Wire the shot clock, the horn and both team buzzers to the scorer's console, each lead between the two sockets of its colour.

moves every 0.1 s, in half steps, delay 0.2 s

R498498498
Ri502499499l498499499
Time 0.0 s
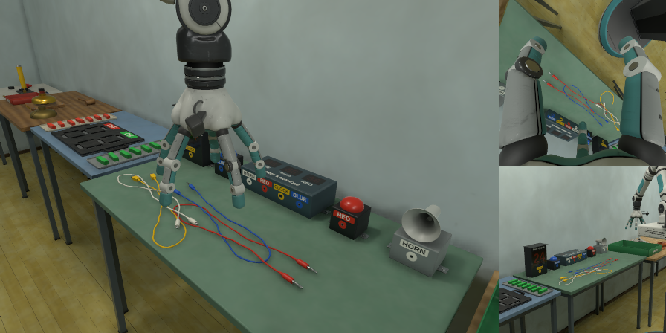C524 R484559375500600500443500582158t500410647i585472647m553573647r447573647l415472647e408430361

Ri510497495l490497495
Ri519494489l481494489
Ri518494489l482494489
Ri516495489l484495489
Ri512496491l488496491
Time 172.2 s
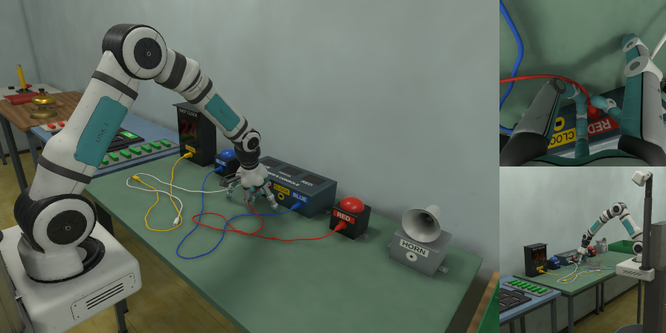C524 R508639500517593533544463582005t500497632i590471645m515512630r493506633l411471645e443515424

hold
R506496503502502500500
R507496505502506500500t500512490i503499498m491498496r509491490l497499498
R509496509502512498500t500513488i505498497m491497495r510490489l495499497
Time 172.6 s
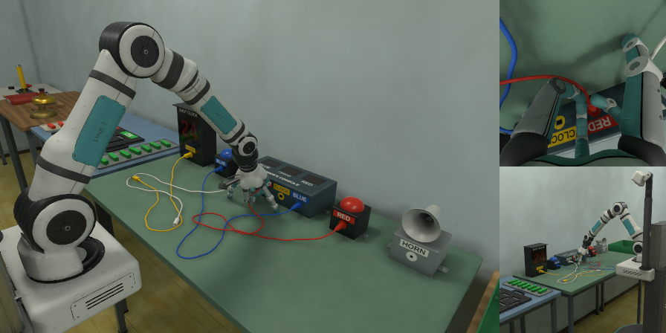C524 R508639500519592535545460580005t500497632i590471645m515511629r494506633l411471645e443514423

R513496510502512498500i506498497m490497495r510489489l494498497
R516496512502510498500t500514487i505498497m490497495r510489488l495498498
R518496514502510498500r511489488l496499498
R518496514502508500500t500514486
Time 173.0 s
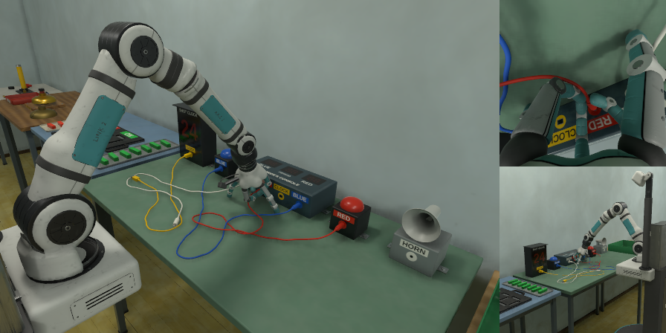C524 R509639501522591534550459577004t500497632i595469642m517507627r494505632l405469642e442515424

R518496516502506500500t500515486m488501497r511488487
R520496516502506500500t500515485m487502498
R518496516502506500500t500516485r512487486l501500501
R518496516500506500500t500517484i499500501m487501497r512487485
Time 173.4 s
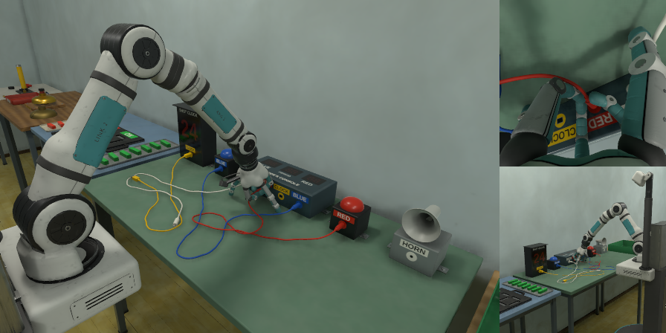C524 R511639502524591534553459574003t500497632i597468641m517504626r494505632l403469641e443515425

R518496516t500518483i499501501m486501497
Rt500518482m486500497r513486484l502501501
R516496514500500502500t500519481i498501501m486500496r513486483
Rt500520480r514486482
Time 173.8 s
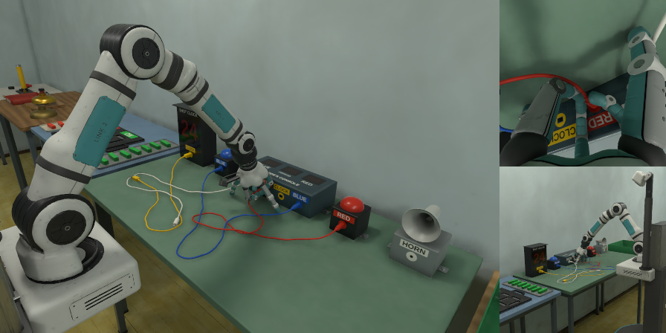C524 R511638503526590534554457572003t500496633i596468641m517504626r494504633l404469642e443516426

Ri498501501m485499495r514485482l501500500
Rt500521479r514485481
R518496514500506502500t500521478i498501501m485499494l501500501
R518496516500510500500r515483480l501500501
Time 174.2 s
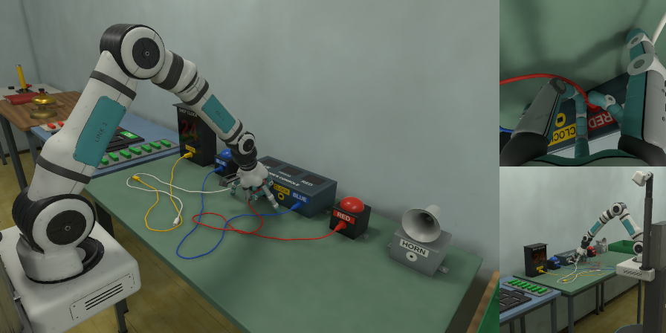C524 R511638503526590534554457572002t500497633i595469642m516502626r494504633l406469642e443515426

R518494516500510500500t500522477i498501501l502501501
R520494518500510502500t500522476i498501501m485500495r516483479
R520494518500510502500t500523476m485500495r516483479
R520494518500508502500t500523474i498501501m485499494r516483478l501500501
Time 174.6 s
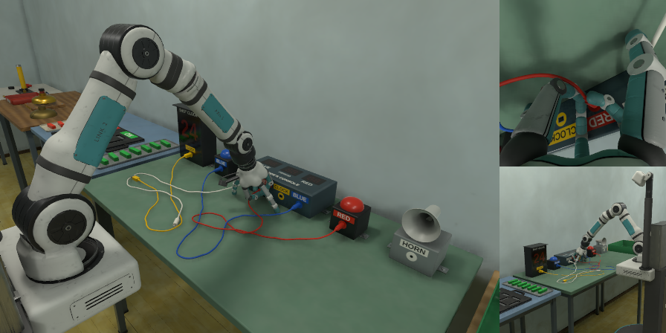C524 R512639504530590533559456568000t500497633i593469643m515501624r494503634l408470644e442516426

R520494518t500524474r517482478
Rt500524473i498502501r517482477l502500501
Rm484500494r517481476l502501501
Rt500525472i498502501
Rr518481476
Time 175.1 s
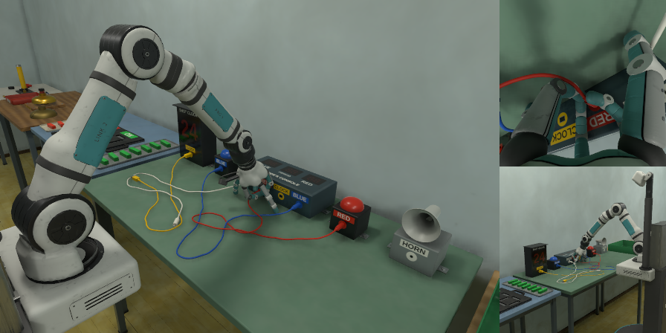C524 R512639504531590532561456566001t500497634i591470644m515500624r494503634l410471645e442516427

R516494512502498502500l501500500
R511494507502494502500i499501501m484500494
R504494501500490502500
R500494498500490502500
R495494495500490500500t500525471m484498492r519480475
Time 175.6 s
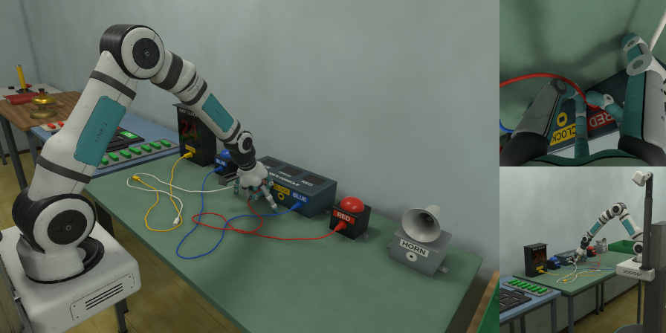C524 R512638504529590533559456568001t500497634i589471645m515500624r494503634l411471645e442515426

R493494491500490500500
hold
R495496493
Rt500524470
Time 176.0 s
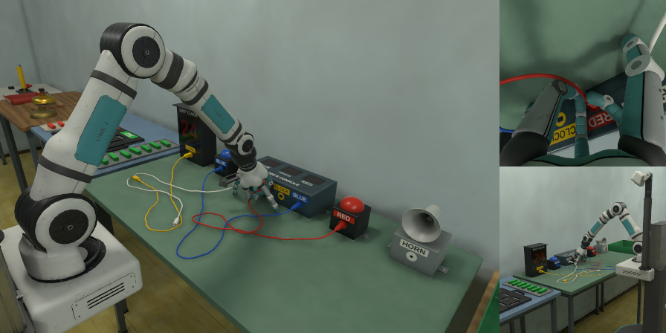C524 R511638503528589535554455571000t500498635i589471645m514503626r493504635l411471645e442515425

hold
R500498498
hold
hold
hold
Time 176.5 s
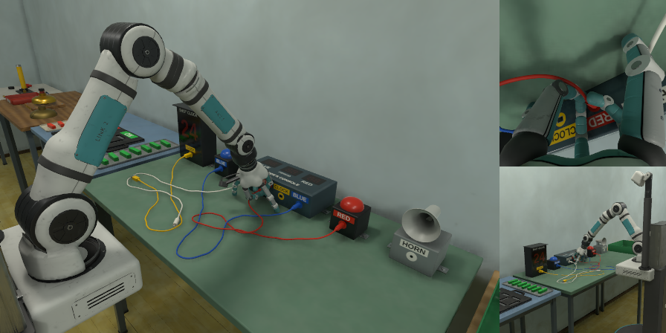C524 R511638503527590535554456571000t500499635i589471645m514503626r493504636l411471645e442515425

R500498498
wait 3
Rt500524471m486494491r519479475
R498496496t500520476i503499499m488496493r516483478l497499499
R495496495t500503489i511497494m494505500r505499492l489497494
R495496493t500481498i517495489m502516505r493515497l483495490
Rt500474499m505519506r490519500
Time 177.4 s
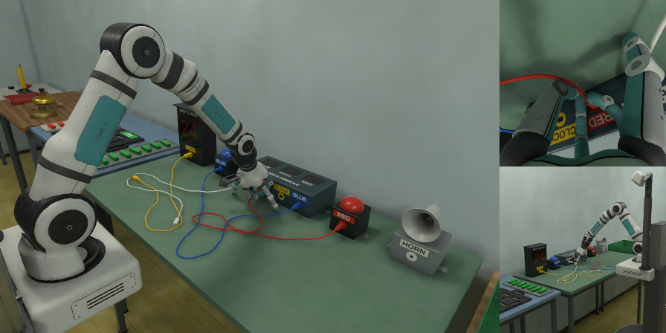C524 R511638503527590535554456571000t500499634i593470643m514504626r493504635l407470643e442515425

R498494496500500500500t500472502i512496491m506520507r490519501l488496491
Rt500477499m504518505r491517501l491497492
Rt500484498i505498496m501509502r492516500
Rt500490498i504499497m499501500r493516501
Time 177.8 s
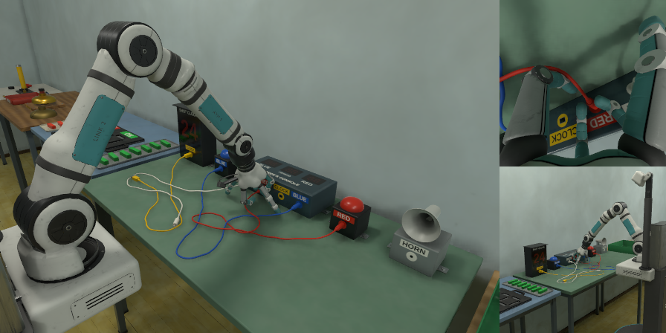C524 R509639502527590535554456571039t500470632i608465633m519524633r486516631l391465633e441514424

R510490503m498497500r493516502
R508490501t500499501i502499498m499496499r494515502
R508492501t500502502r495514503
R508492499t500504502r496513503
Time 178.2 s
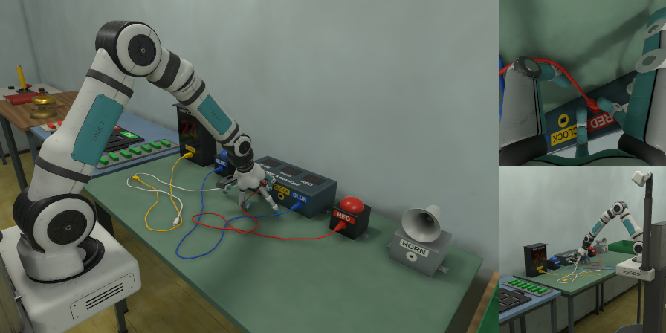C524 R509638501528589535555455571051t500461630i612464630m518525633r481523630l387464629e441514424

R506486497t500505502r497512503
R503478492495498505500t500505501r497510503
R498466486491498509500t500505500r498508503
R494454483488498514500t500504500r499505503
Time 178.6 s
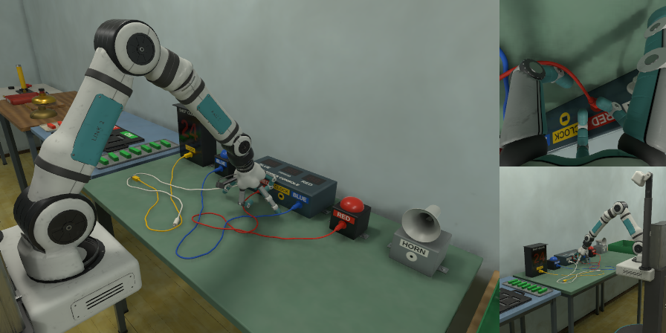C524 R509637500527590534555456571050t500466633i612463629m518524632r480529632l387464629e440513423

R487442475490500513500r500502502
R480432468491502509500r502496500
R474438467495510507500r503492498
R466456472497522506500r503491498
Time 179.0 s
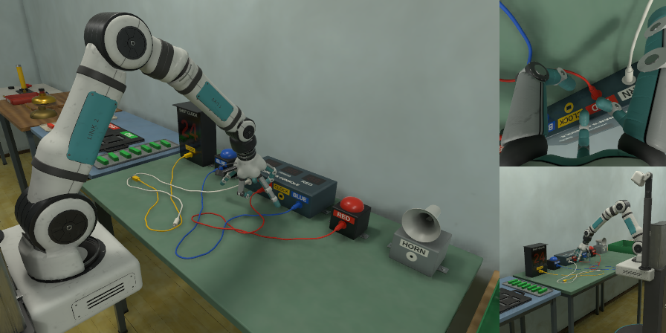C524 R506626495520594528558466574050t500470633i612463629m518524632r479533635l387464629e436509417

R461480479497536506500
R458494485497546506500
R454504486497552506500
R454506486497554508500
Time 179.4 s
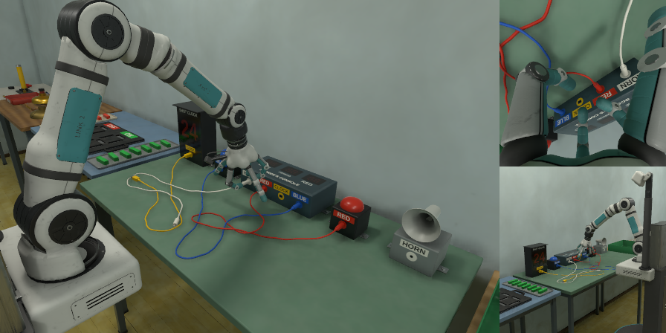C524 R498620490521595521576470558045t500470633i612463629m518524632r482525633l387464629e429505412

R454506486497554508500
R454504486497554508500
R454506486497554508500
R456506485497554508500
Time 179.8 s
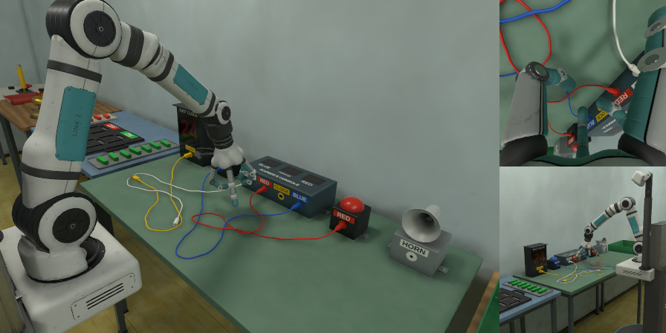C524 R488622487522597510594476525044t500470633i612463629m518524632r482524633l387464629e425504412

R456506485497554506500
R454504486497554506500
R454504486499554508500
R456506483503554508500
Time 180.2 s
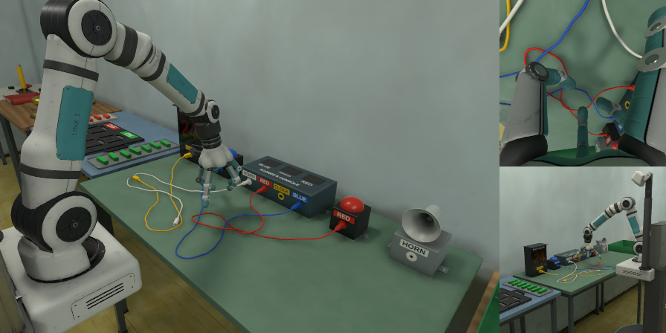C524 R478623484519598499597481486044t500470633i612463629m518524632r482524633l387464629e423504413

R456506483505554507500
R454506484505554507500
R454506484505554507500
R456506483507552505500
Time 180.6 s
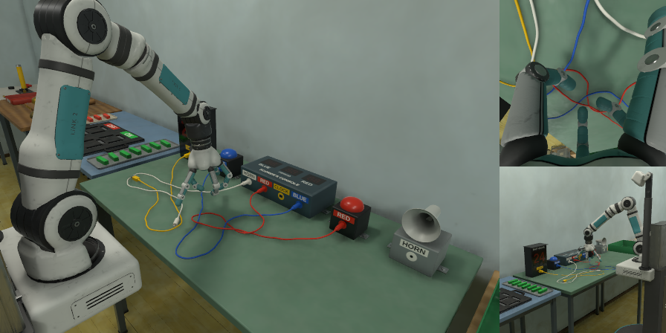C524 R469625481512599495585487448044t500470633i612463629m518524632r482524633l387464629e421503412

R456504485507552505500
R456504485505552505500
R456506483505552507500
R456506483507554507500
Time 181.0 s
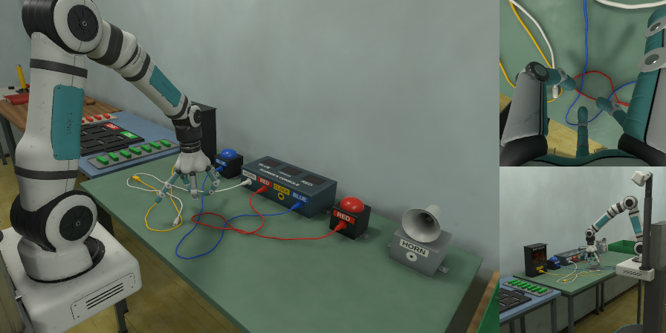C524 R459627478506600496559493419044t500470633i612463629m518524632r482524633l387464629e418502409

R458506485507552505500
R460508487505546505500
R470512490504534503500
R483516492502520502500
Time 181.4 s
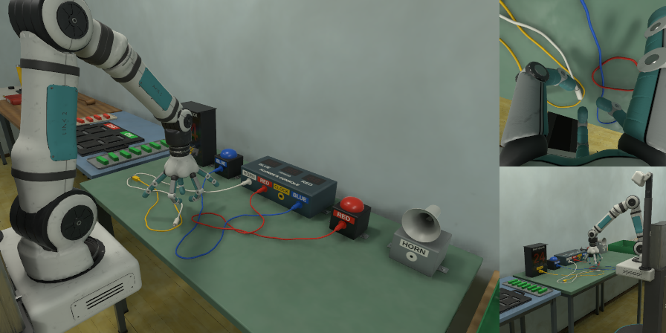C524 R449628476501600499525498403044t500470633i612463629m518524632r482524633l387464629e416501405

R493514495500508502500
R500510498
R502506498
hold
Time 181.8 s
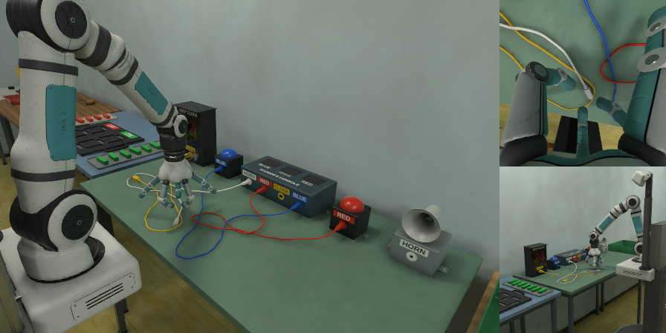C524 R447632475500600500516500401044t500470633i612463629m518524632r482524633l387464629e416501406

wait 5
R502498498
hold
hold
R499500496
R497510494
R495522493
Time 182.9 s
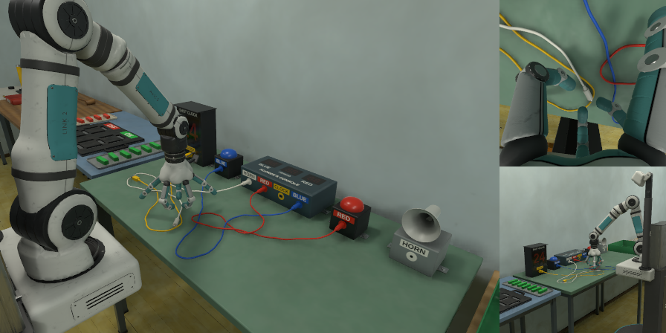C524 R447632475500600500516500401044t500470633i612463629m518524632r482524633l387464629e416501406

R493534491
R493538489
R495534491
R497524494
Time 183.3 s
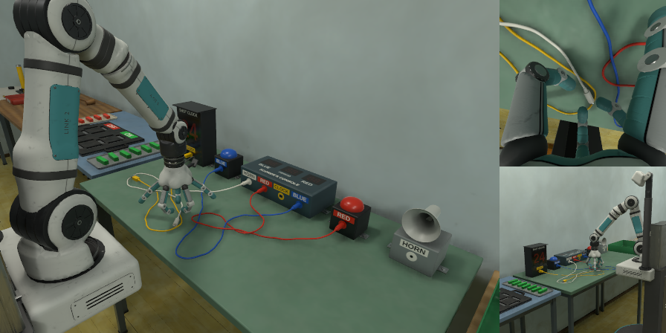C524 R446638473500600499516499401044t500470633i612463629m518524632r482524633l387464629e417502410

R498516496
R494512497
R488506498
R484500498500502500500
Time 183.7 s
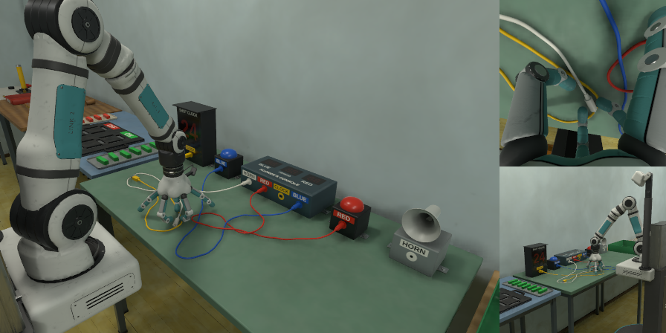C524 R445643473500600499516500401044t500470633i612463629m518524632r482524633l387464629e418503412

R482498500502504500500
R482498500502504500500
R486498502500504500500
R492498503500506500500
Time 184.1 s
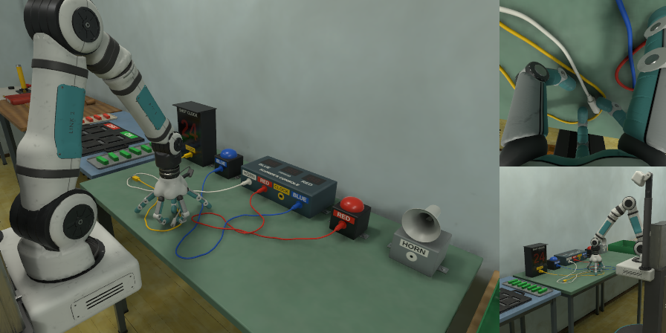C524 R442644473500600500514500401044t500470633i612463629m518524632r482524633l387464629e417503412

R503498506500508500500
R509498505500508500500
R511498505500508500500
R508498503
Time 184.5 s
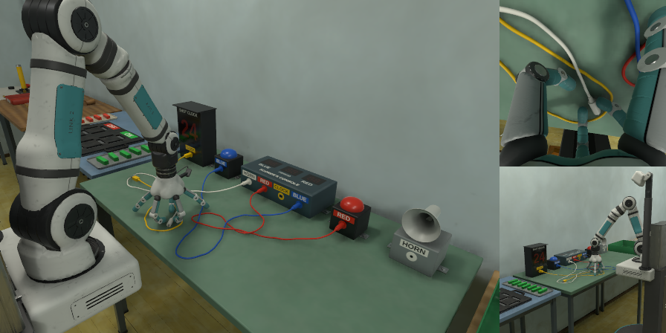C524 R441644474500600500509500400044t500470633i612463629m518524632r482524633l387464629e417503413

R504498501500502500500
hold
hold
hold
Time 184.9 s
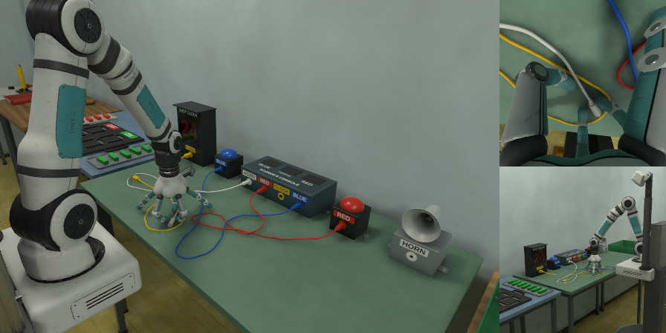C524 R442643475500600500506500400044t500470633i612463629m518524632r482524633l387464629e418503414

R501502496500498500500
R505506495500494500500
R505508495
R504506498502496500500
R502504498
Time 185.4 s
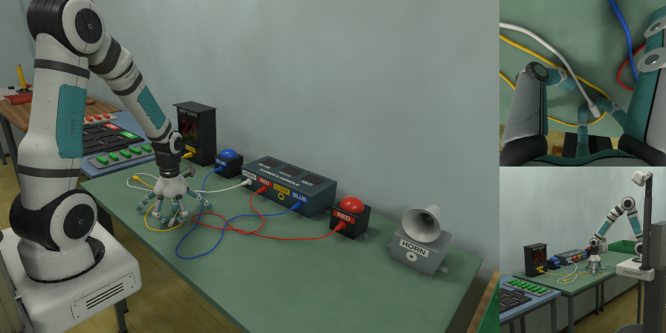C524 R443644475500600499508499400044t500470633i612463629m518524632r482524633l387464629e418504414

hold
hold
Rm498498500r502497500
Rt500502500m497497500r503496500
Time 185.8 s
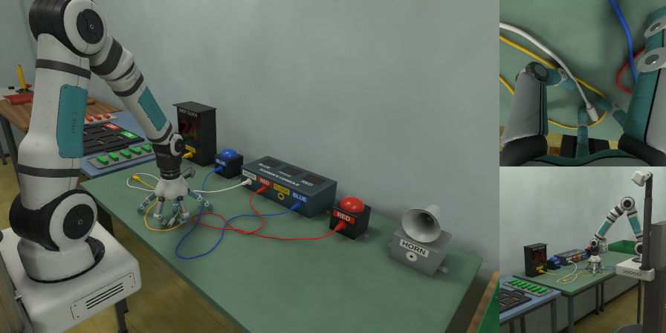C524 R443645475500600500510500401044t500470632i612463629m518524632r482524633l387464629e418504415

Rm497496500r503496500
Rm497496500r503496500
Rt500504500m497496500r503496500
Rt500505500m497496500r503496500
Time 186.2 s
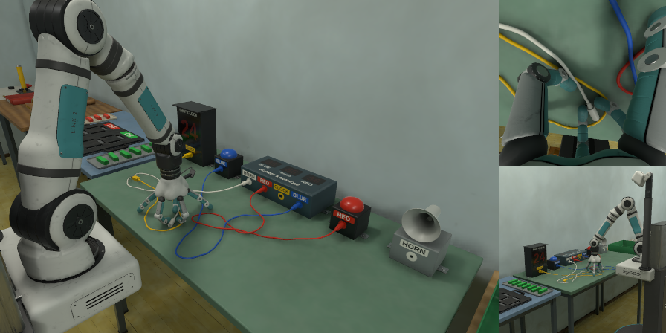C524 R443645475500600500510500401036t500472632i612463629m515521632r485520632l387464629e418504415

Rm497496500r503496500
Rt500504500m497496500r503496500
Rt500504500m497496500
Rm497496500r503497500
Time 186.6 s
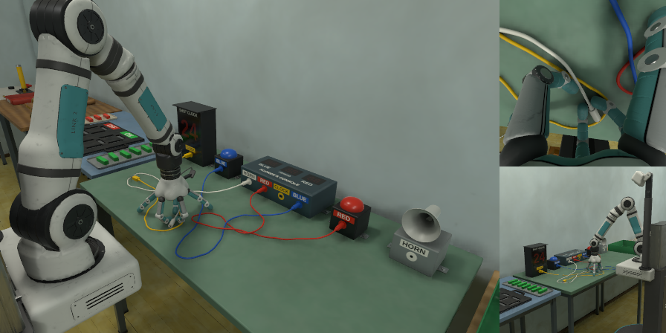C524 R443645475500600500510500400025t500477632i612463629m512516632r489515632l387464629e419504415

Rt500504501r503497501
Rt500504501m497496501r503497501
Rt500504500m497496500r503496500
Rt500505500m496496500r503496500
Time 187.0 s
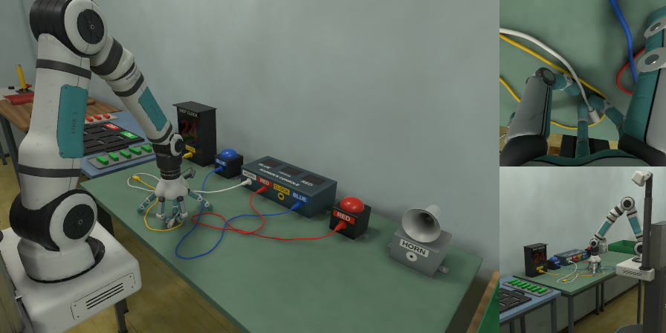C524 R443645475500600500510500400017t500482633i612463629m510513633r491512633l387464629e419504415

Rt500505499m496496499r504496499
Rt500505500m496496500r504496500
Rt500505499m495496499r505496499
Rt500506499m498500499r505496499
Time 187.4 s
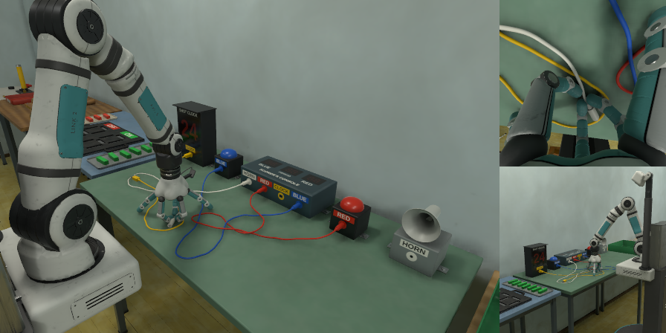C524 R443645475500600500510500400010t500486633i612463629m509509634r492509634l387464629e418504414

Rt500506499r503498499
Rt500504499r502499498
Rt500502497i499501501m495497497r504497497l501500501
Rt500504496i497502503m493494496r505495496l504501504
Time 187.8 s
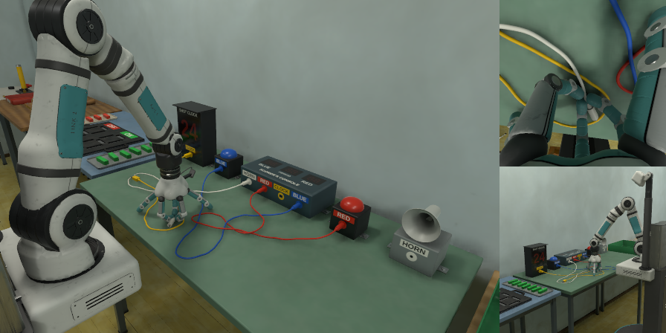C524 R443645475500600500510500400006t500491633i612463629m510509634r493508634l387464629e418504414

Rt500506494i494502505m492493494r507494494l506502505
Ri494502505l506502505
Ri494502505m493494495l506502505
Ri494502505l506502505
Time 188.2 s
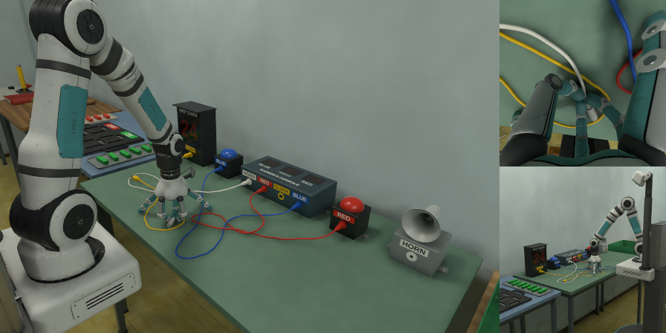C524 R443645475500600500510500400004t500491632i608465633m508508633r493506633l392465633e418504415

Rt500505496i494502505
Ri494502505l506502505
Ri494502505l506502505
hold
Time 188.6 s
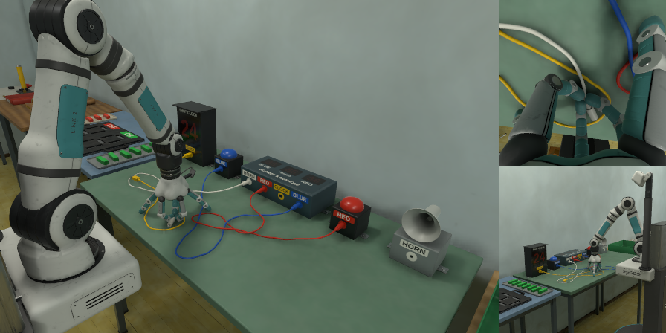C524 R443645475500600500510500400004t500491632i606466635m508507633r492506633l393466635e418504414

Ri494502505r507496495
Rl507502505
hold
R499500496
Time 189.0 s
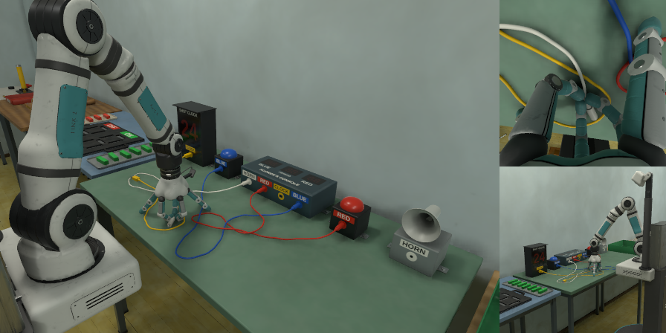C524 R443645475500600501510501400004t500491632i606466636m508507633r492506633l394466635e418504414

R499496496
R499488496l506502504
R500476498l506502504
R502464498t500505497m494496496r506497496l506502504
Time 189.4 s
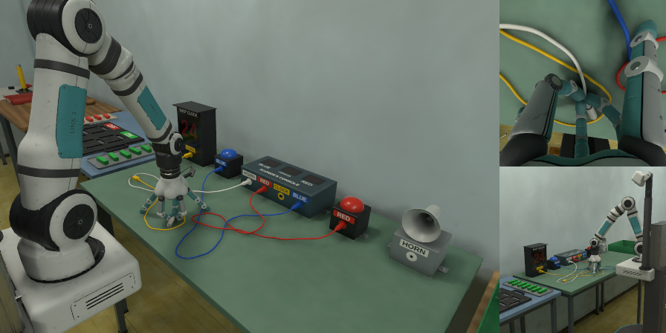C524 R443644475500600501510501400003t500491632i603467638m508507633r492505633l397467638e418504414

R502456498t500503498m495497497r505498497l506501503
R500456498t500502499i500499500m496498498r505499498l503501502
R500462500i501499499l501500500
R500474498i502499498l501500500
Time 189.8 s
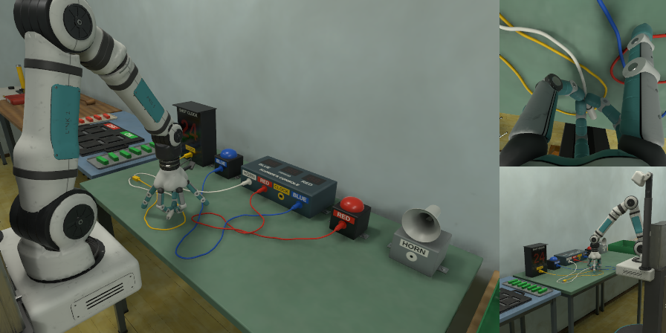C524 R443635475500600500510500400004t500491632i600468640m508507633r492506633l405469643e415501407

R500484498l500500499
hold
R502496500i504499497
Rl499500500
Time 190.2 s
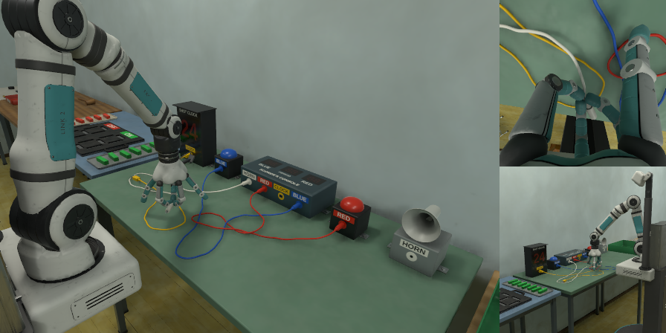C524 R443632475500600500510500400004t500491632i598468641m508507633r492506633l406469642e414501404

hold
hold
R509498491500496500500t500503498m495497497r505498497l502500501
R522498485498488500500i503499498l503501502
R541498475498478500500i502499498l504501502
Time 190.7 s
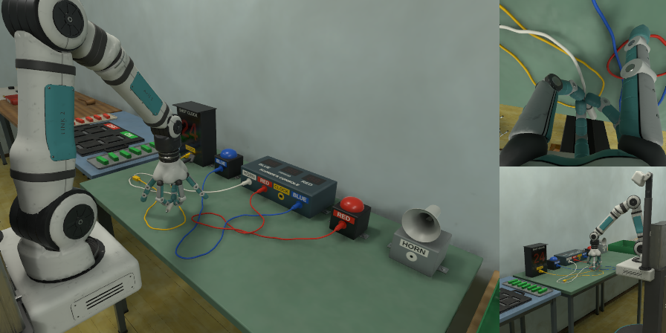C524 R443632475500600500510500401004t500491632i599468641m508507633r492506633l404469642e414501404

R558498464498470498500t500503497i502499499l504501502
R573496454499462496500t500504497m494496496r506497496
R581496451498458496500t500504496i497501502l502501501
R583496451498456496500t500505496i497501502m493495495r507496495
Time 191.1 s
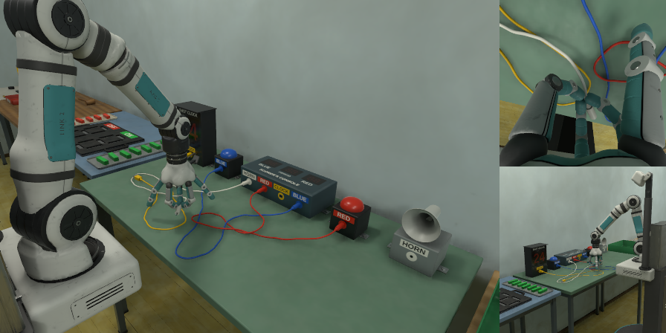C524 R453631469501600499528499404004t500491632i600467640m508507633r492506633l408470644e416501403

R581498453498456496500t500506495m493494494r507495494
R581496451498458496500t500507495i498501501r508495494l501500500
R581496451498458496500t500508494m492493493r508494493
R581496451498458496500i498501501
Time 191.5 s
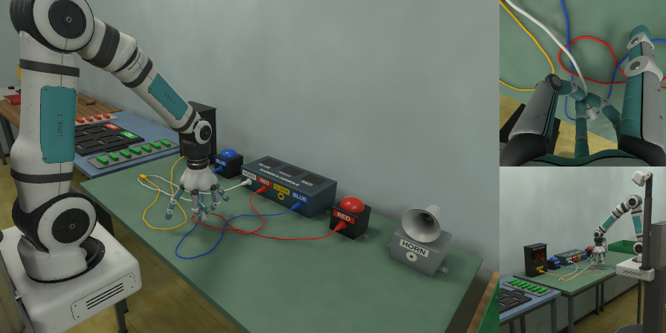C524 R471631459503600498557497418003t500491632i598468641m508507633r492505633l410471645e420501402

R581498451498456496500i497501501
R579498452498456496500i497501502
R581496453498458496500i497501502
R583496451498458496500i496501502
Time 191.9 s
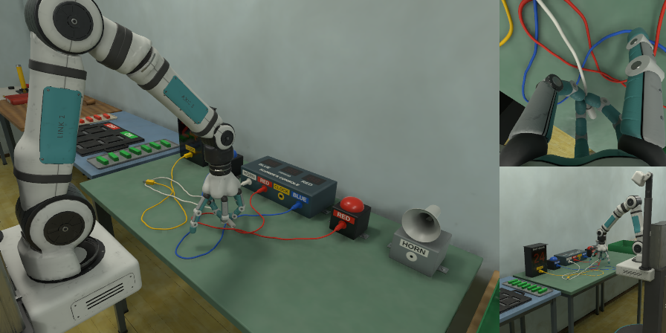C524 R489631449506600498580494440003t500492632i594469643m508507633r492505633l411471645e425502402

R583496451498456496500i499500500
R581496451497456494500
R581496451497456494500i499500500
R581496451499456496500i498501501
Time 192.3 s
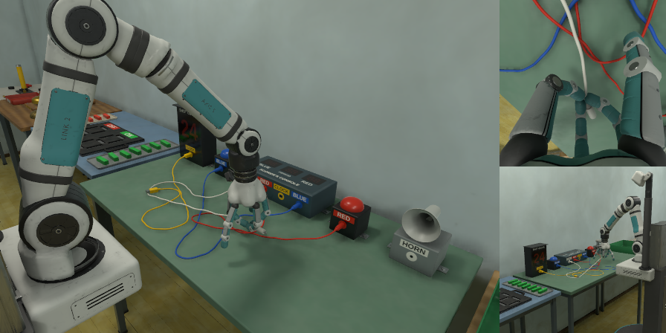C524 R506630439508600499594492468002t500492632i592470644m508507633r492505633l411471645e433504401

R579498452501458496500i497501501
R579496452501458496500
R579496452501458496500
R579496452501458496500
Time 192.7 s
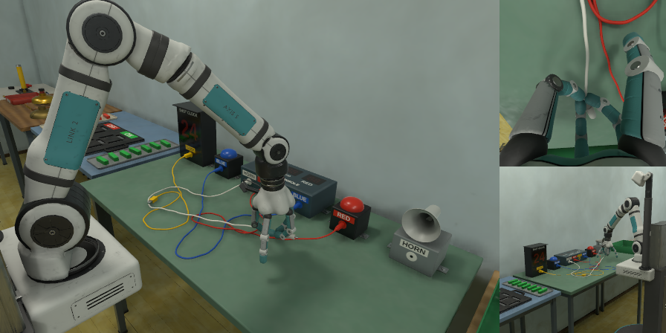C524 R524630429511599503599489499002t500492632i590471645m508507633r492505633l411471645e442507400

R579496452501458496500
R579496452501456496500
R579496452501456496500
R581496451501456496500
